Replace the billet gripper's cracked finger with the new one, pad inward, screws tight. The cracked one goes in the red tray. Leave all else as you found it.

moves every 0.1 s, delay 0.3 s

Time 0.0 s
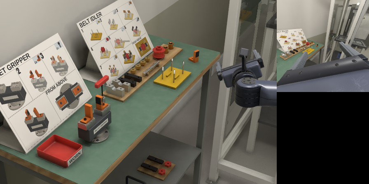C532 R584671577506506600592462497110e662653502

hold
R500498500
R500492500e500492500
R500484501e500483500
R501477501e500478500
R501473501e501479500
R500476500e501480500
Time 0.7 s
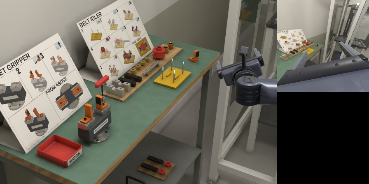C532 R584668576506506600592462497110e662652502

R500480500e500480500
R500481501e500479500
R500479501e500479500
R500479500e500479500
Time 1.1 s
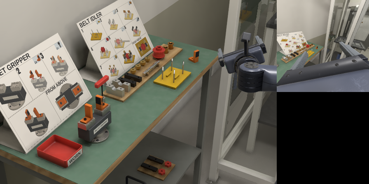C532 R584657576506506600592462497110e662641502

R500481500e500480500
R501485501e499480500
R501492501e499485500
hold
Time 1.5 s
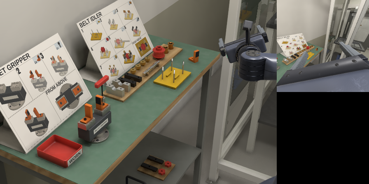C532 R584649576506506600592462497110e662634502

hold
hold
hold
hold
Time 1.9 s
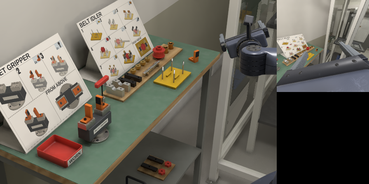C532 R584646577506506600592462497110e662628502

B504501500
B514503500
B527506500
B540509500
B549511500
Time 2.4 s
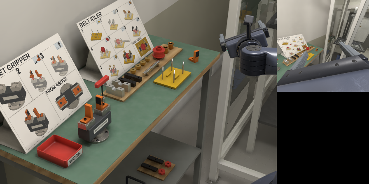C532 R584646577506506600592462497110e661628502

B555512500
B559513500
B562513500
B559513500
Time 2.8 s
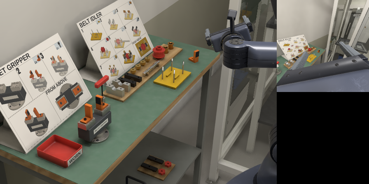C532 R572646588506506600592462497110e649628513

B555512500
B547510500
B539508500
B527506500
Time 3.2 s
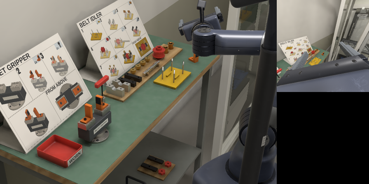C532 R550646609506507600592462497110e626628536

B514503500
hold
hold
hold
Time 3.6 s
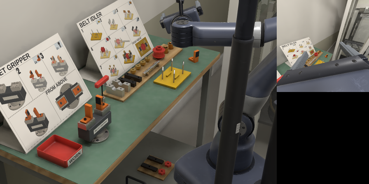C532 R539646620506507600592461497110e617628545

R499500501
hold
hold
R500501501500500501460
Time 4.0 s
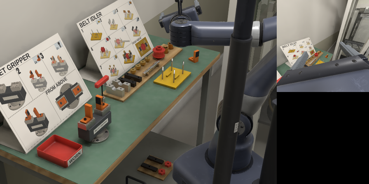C532 R539646619506506600592462497110e617628545

R497504502498501505460
R492508503495503511460
R484516504492507522460
R477524506489510531460
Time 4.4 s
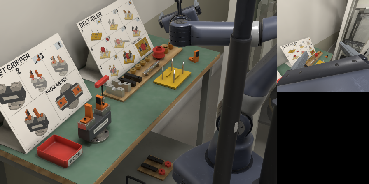C532 R539646620506507600593463497101e616627545

R473528508488515538468
R472529508488519541500
R471530507489522541500
R471530506490525540500
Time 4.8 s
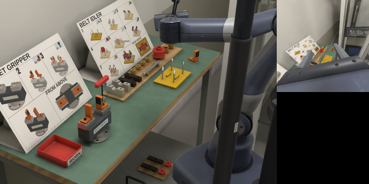C532 R532652621510520597599491491069e607624546

R472528506492527539500
R472528506493529538500
R472527506493531537500
R471527506494533536500
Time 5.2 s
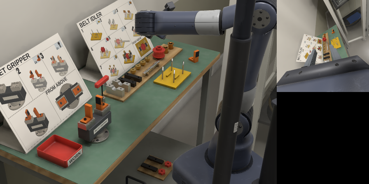C532 R520665624520546587579544458046e587621551

R471526505494535534500
R471526505494536532500
R471525505495537530500
R470524505495538529500
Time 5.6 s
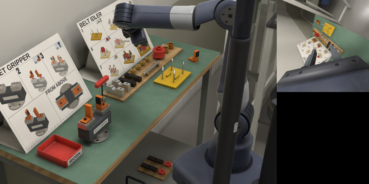C532 R507677626525567570519567428046e569622557

R470524505495540527500
R470524505494541525500
R469523504493541523500
R469523504492543522500
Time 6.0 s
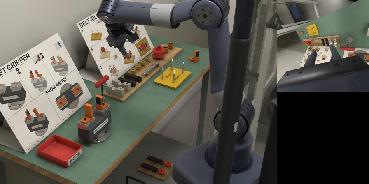C532 R493688628524584549449554432046e555626565

R469523504492543519500
R469522505491543517500
R470521505490541515500
R473519504490538512500
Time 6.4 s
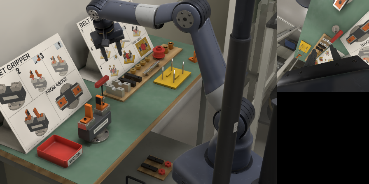C532 R477700630514596523403518484046e540635576

R481513503492528508500
R488507501495518505500
R495502500498508503500
hold
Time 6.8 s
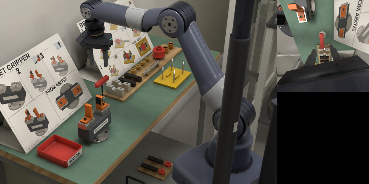C532 R465709632503600503408502540046e532643585

R502499500
hold
hold
hold
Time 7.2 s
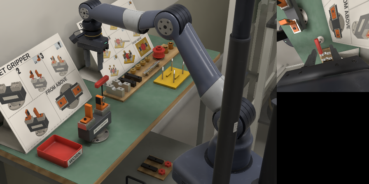C532 R462711633500600500413500550046e532644586

hold
R503498499
hold
R502499500
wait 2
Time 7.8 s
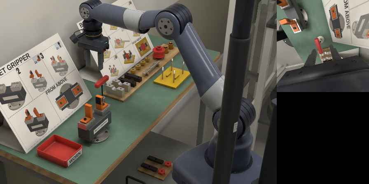C532 R463710632500600500413500550046e532643586

R504504499
R508510499501501500500
R513518499
R516525498502501501500
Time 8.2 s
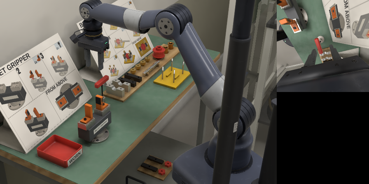C532 R463711633500600500413500550046e532643586

R514528498
R509527499
R504527500
R502526500
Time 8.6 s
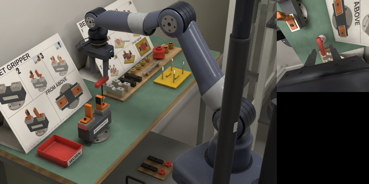C532 R468720632500600502414498551046e535641585

R501521500
R501514500
R502506500
hold
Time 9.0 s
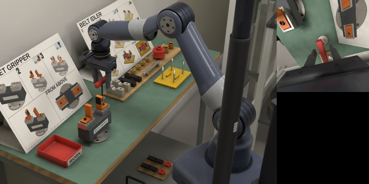C532 R469732632500600502414499551046e534642586

R501499500
R501499500500500500460
R501499500500500500460
R501499500500500500460
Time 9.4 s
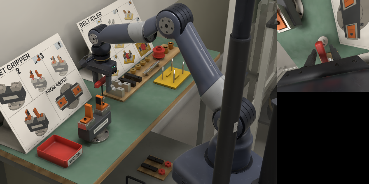C532 R469735632500600502414498551046e533643586

R501499499500500500467
hold
hold
hold
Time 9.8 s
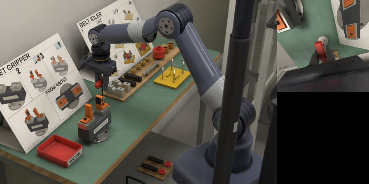C532 R469735632500600502414499551018e533643587

hold
R501492499
R501483499
R501468499500502501500
R501455499501506502500
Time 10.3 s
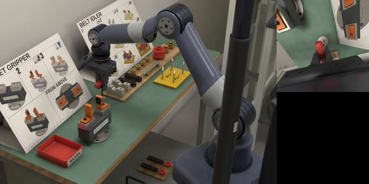C532 R469734632500600503414499551017e533643586

R500445500502521505500
R500442497502537508500
R502449484500545507500
R504459467497546504500
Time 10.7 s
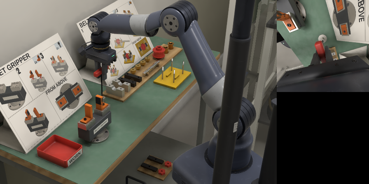C532 R469719632498600504418496558017e536640584

R506477453495541500500
R507489444494537497500
R507497446494530496500
R507501452495525496500
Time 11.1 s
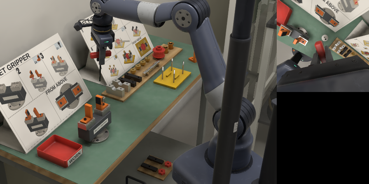C532 R470699619493600505478493597017e546631574

R505507470497516497500
R503511488
R501508498
R501502500500501500500
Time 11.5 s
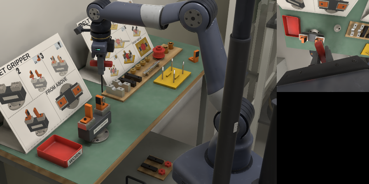C532 R472700600500600501514500599017e549628567

hold
hold
hold
hold
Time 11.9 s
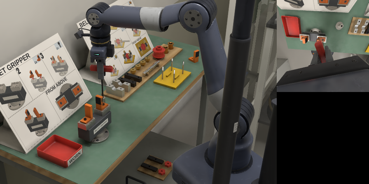C532 R472702599500600500515500599017e548628567

hold
R501503500500497501500
R502508500500495501500
R503511500500494501500
R502512500500494501500
R502509500500496501500
R501507500
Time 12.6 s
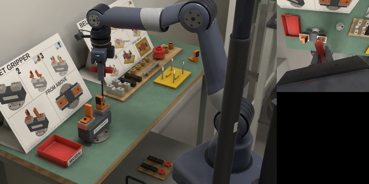C532 R472704599500600500512500599017e548628567

R501505500
R501504500500497500500
R501502501500482500500
R501500501500467500500
